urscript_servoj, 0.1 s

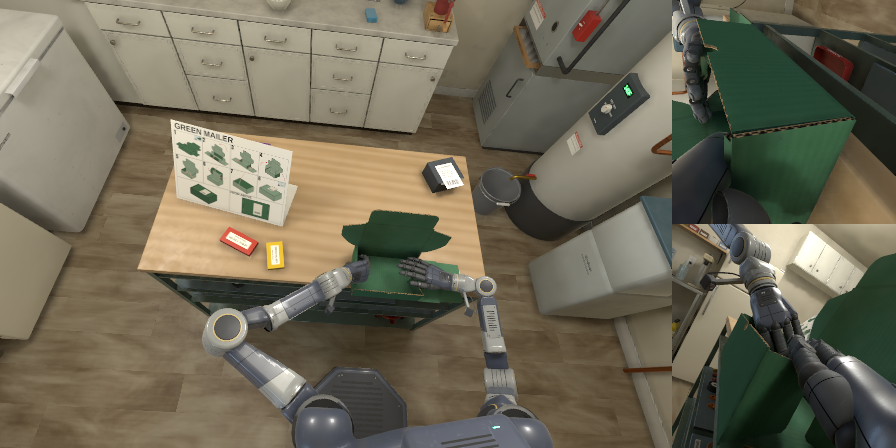R joints 48 40 -55 77 106 -77 -65, 495 -95 891, 0 64 -76, 27 74 62, 28, tips 51 106 73, 27 143 97, 4 154 102, -17 145 97, -39 122 85. L joints 50 98 -109 103 79 -20 -45, 545 116 909, 69 6 -72, 2 99 11, 20, tips 15 -30 125, 21 -66 125, 4 -64 125, -12 -64 122, -27 -67 109. Torso joints 517. Base. Camera 158 255 1972, 45 -6 -89, 5 -99 9
servoj([0.8349, 0.7062, -0.9618, 1.3447, 1.8476, -1.3511, -1.1293]) # right
rq_move(182) # right
set_thumb([0.051, 0.106, 0.073]) # right
set_index([0.027, 0.143, 0.097]) # right
set_middle([0.004, 0.154, 0.102]) # right
set_ring([-0.017, 0.145, 0.097]) # right
set_little([-0.039, 0.122, 0.085]) # right
servoj([0.8662, 1.7118, -1.9062, 1.8057, 1.3763, -0.3488, -0.7868]) # left
rq_move(202) # left
set_thumb([0.015, -0.030, 0.125]) # left
set_index([0.021, -0.066, 0.125]) # left
set_middle([0.004, -0.064, 0.125]) # left
set_ring([-0.012, -0.064, 0.122]) # left
set_little([-0.027, -0.067, 0.109]) # left
set_torso([0.517])
set_base([0.000, 0.000, 0.0000])

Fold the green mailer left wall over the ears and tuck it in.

servoj([0.8239, 0.7079, -0.9688, 1.3161, 1.8419, -1.3528, -1.1144]) # right
rq_move(179) # right
set_thumb([0.051, 0.104, 0.075]) # right
set_index([0.027, 0.144, 0.097]) # right
set_little([-0.042, 0.117, 0.090]) # right
servoj([0.8712, 1.6989, -1.9230, 1.8008, 1.3225, -0.3374, -0.7853]) # left
rq_move(206) # left
set_index([0.021, -0.062, 0.125]) # left
set_middle([0.004, -0.064, 0.126]) # left
set_torso([0.516])
set_base([0.000, 0.000, -0.0001])
